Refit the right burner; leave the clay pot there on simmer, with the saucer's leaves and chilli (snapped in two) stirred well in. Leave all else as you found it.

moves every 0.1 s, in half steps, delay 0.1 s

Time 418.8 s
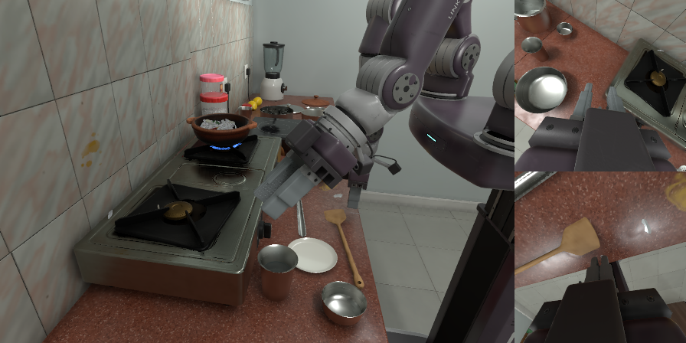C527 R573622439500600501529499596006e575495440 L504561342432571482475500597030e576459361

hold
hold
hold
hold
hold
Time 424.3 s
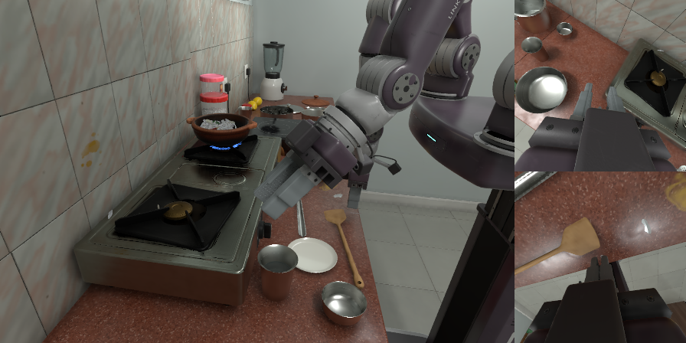C527 R573622439500600501529499596006e575495440 L504561342432571482475500597030e576459361

R497498520498490500528
R494500544498478500500
R491500565500468500500
R489500577500462500500
R489500581500460500500
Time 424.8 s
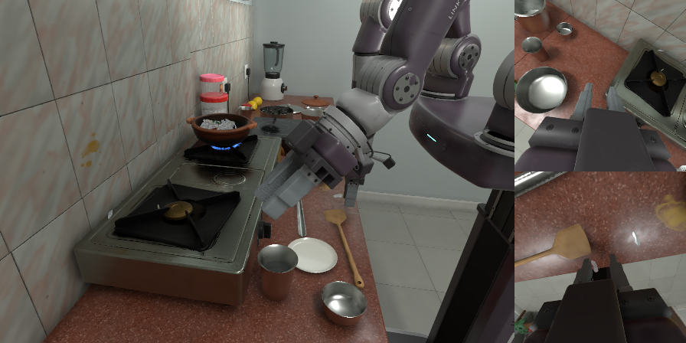C527 R571622447501600500516500599034e573495448 L504561342432571482475500597030e576459361

R491502576500464502500
R494504556500472502500
R497506536502482500500
R497504518502492500500
hold
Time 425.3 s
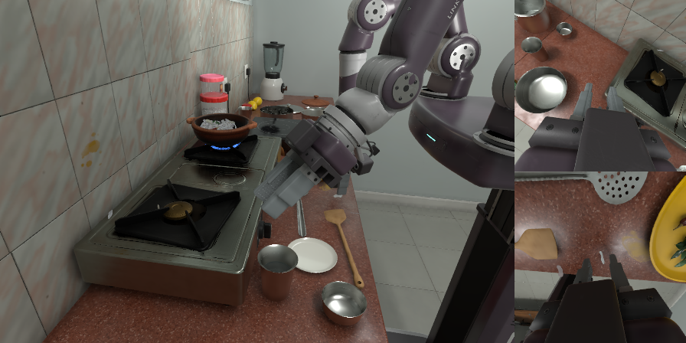C527 R569623463500600499488501599034e571496464 L504561342432571482475500597030e576459361

hold
hold
hold
hold
hold
